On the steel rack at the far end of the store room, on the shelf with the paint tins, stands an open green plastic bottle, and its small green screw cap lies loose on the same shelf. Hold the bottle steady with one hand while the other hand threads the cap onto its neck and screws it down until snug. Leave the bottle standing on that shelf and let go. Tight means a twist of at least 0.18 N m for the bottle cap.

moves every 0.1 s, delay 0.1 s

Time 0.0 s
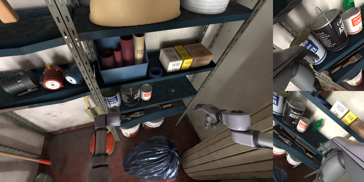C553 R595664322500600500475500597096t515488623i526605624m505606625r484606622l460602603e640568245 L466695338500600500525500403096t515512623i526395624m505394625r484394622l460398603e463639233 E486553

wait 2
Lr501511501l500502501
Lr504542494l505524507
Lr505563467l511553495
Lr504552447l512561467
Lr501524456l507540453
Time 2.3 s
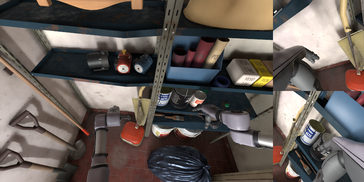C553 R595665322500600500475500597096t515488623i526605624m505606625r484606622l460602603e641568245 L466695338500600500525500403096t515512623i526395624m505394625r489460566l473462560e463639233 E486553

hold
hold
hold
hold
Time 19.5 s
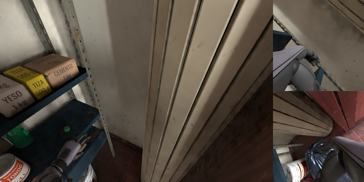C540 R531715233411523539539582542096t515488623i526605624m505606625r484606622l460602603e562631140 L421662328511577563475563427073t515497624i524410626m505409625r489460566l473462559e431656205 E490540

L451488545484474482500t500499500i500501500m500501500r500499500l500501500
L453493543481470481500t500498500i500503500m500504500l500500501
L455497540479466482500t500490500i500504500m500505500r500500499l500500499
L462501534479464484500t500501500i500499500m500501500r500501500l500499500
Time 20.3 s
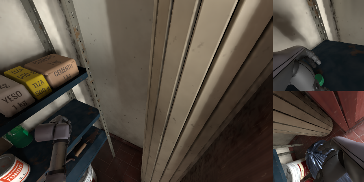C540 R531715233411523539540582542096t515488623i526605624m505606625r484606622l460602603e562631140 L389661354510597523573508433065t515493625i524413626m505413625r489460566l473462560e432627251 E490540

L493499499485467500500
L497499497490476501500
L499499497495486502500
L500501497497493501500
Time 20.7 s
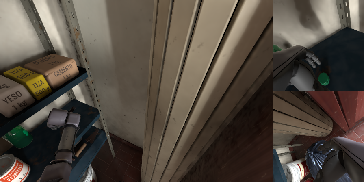C540 R531715233411523539540582542096t515488623i526605624m505606625r484606622l460602603e562632140 L387661352505599511593500462065t515493625i524414626m505413625r489460566l473462560e435612260 E490540

hold
hold
L500500500
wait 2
L499501499
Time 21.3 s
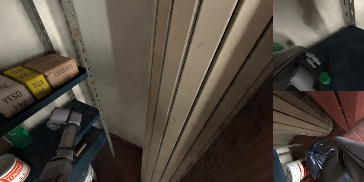C540 R531715233411523539539582542096t515488623i526605624m505606625r484606622l460602603e562631140 L387661352504599510593500464065t515493625i524414626m505413625r489460566l473462560e435611261 E490540

hold
hold
hold
L500504501m500502500
L500509501t500496500i500503500m500505500
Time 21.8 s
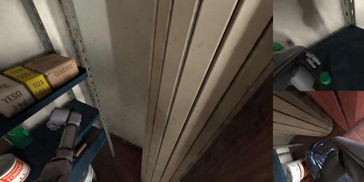C540 R531715233411523539539582542096t515488623i526605624m505606625r484606622l460602603e562631140 L386661352504599510593500464065t515493625i524414626m505413625r489460566l473462560e435611261 E490540

L500514502t500493500i499507500m500508500
L501515502t500490500i499510500m500505500
L501511502t500492500i500505500m500505500
L500507501t500497500i500504500m500505500
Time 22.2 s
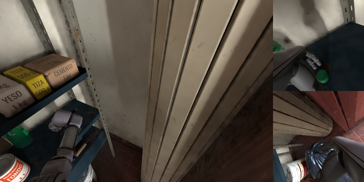C540 R531715233411523539539582542096t515488623i526605624m505606625r484606622l460602603e562631140 L387667353504599510593500464050t515485625i523421626m505420625r489460566l473462560e435607263 E490540

Lt500501500m500501500
Lt500495499i500505499m500502499r500500499l500500499
Lt500499500i500502500m500501500l500500499
L500501500t500496500i500504500m500505500l500501500
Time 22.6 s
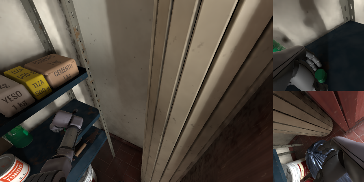C540 R531715233411523539539582542096t515488623i526605624m505606625r484606622l460602603e562631140 L386668353504599510593500464042t515482624i523425625m505424625r489460566l473462559e435606263 E490540

Lt500496500i500505500l500500501
Lt500495500i499506500m500505500r500500501
Lt500495500i499506500m500505500
Lt500496500i499506500m500505500
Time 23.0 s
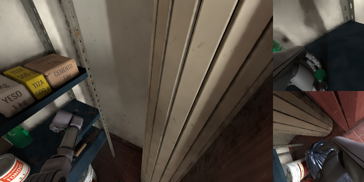C540 R531715233411523539539582542096t515488623i526605624m505606625r484606622l460602603e562631140 L386668353504599510593500464033t515477625i522431626m505429625r489460566l473462560e435606263 E490540

Lt500495500i499506500m500505500
Lt499500500i500501500m500505500
Lm500505500
Lt500494499i500505499m500501500l500500499
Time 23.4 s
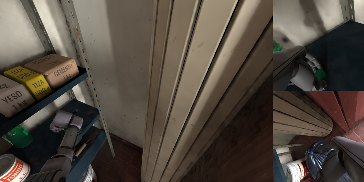C540 R531715233411523539539582542096t515488623i526605624m505606625r484606622l460602603e562631140 L386668353504599510593500464027t515476625i522434626m505434626r489460566l473462560e435606263 E490540

Lt502485497i499509498m500503498r500500497l500500498
Lt502484496m500503498l500500497
Lt502483496i499509498m500506498r500500497
Lt502483496i499510497m500506498r500500497l500500498
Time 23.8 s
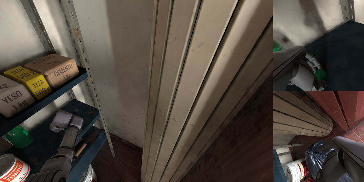C540 R531715233411523539539582542096t515488623i526605624m505606625r484606622l460602603e562631140 L386668353504599510593500464025t515474624i522435626m505434625r489460564l473462558e435606263 E490540

Lr500500497l500500498
Lt502483495m500507497r500500497l500500498
Li499511497r500500497l500500498
Lt502482495l500500498
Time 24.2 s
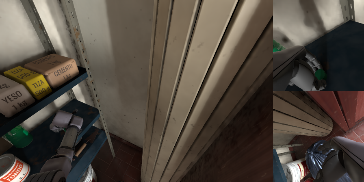C540 R531715233411523539539582542096t515488623i526605624m505606625r484606622l460602603e562631140 L386668353504599510593500464024t515474624i522435626m505435625r489460560l473462555e435606263 E490540

R497500503501499501500 L500499500r500499497l500499498
R493499508502499502500 L500497500t502481494m500507497l500499498
R485497517505497504500 L500494501i499512496l500499498
R475495528509495506500 L500491501r500499499l500499498
